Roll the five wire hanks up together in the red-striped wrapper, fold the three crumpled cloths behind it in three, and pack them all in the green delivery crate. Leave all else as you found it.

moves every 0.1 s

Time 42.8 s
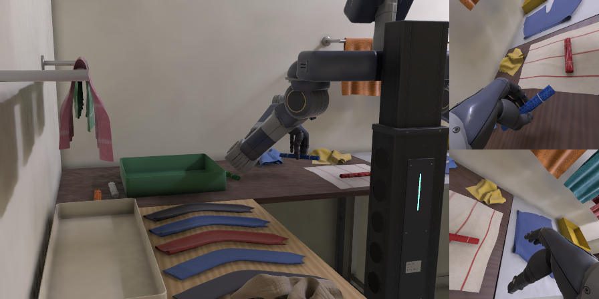C511 R677573712500600500507500600096t515488623i521606624m504606625r487607622l472604602e726569650 L573595721500600500441500419020t516473625i521438625m504439625r488440621l472443609e515581648

L537499499501482500500
L537500499501482500500
L537499498500482500500e522496523
L537499498500482500500e524493525
L536499499500483500500
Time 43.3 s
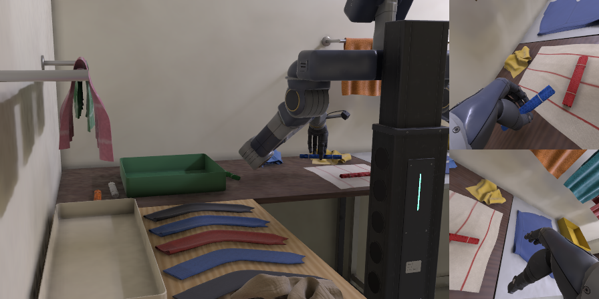C511 R677573712500600500507500600096t515488623i521606624m504606625r487607622l472604602e726569650 L596595721500600500475500403020t516473625i521438625m504439625r488440621l472443609e527580659

L536499499500483499500
L536499499501482499500
L536500498501482500500
L535502498500484500500
L532504499500485500500e536491515
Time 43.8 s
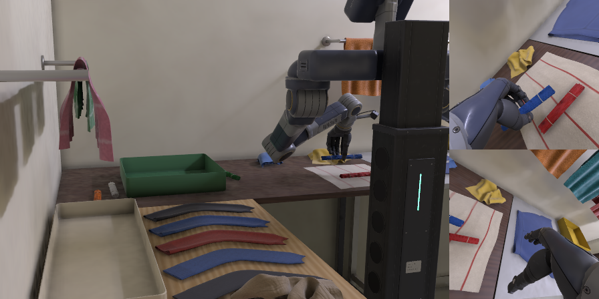C511 R677573712500600500507500600096t515488623i521606624m504606625r487607622l472604602e726569650 L616596721500600500506500400020t516473625i521438625m504439625r488440621l472443609e547577671

L528508499500486500500e532493511
L525510499500488500500e529495506
L520511499500490500500
L515510500501493499500
L510508500501495499500
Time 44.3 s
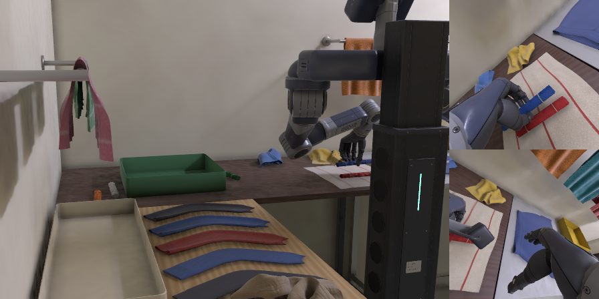C511 R677573712500600500507500600096t515488623i521606624m504606625r487607622l472604602e726569650 L627602722500600500525500403020t516473625i521438625m504439625r488440621l472443609e561575674

L506505499500497500500
hold
hold
L499499499t498479493r500503499
hold
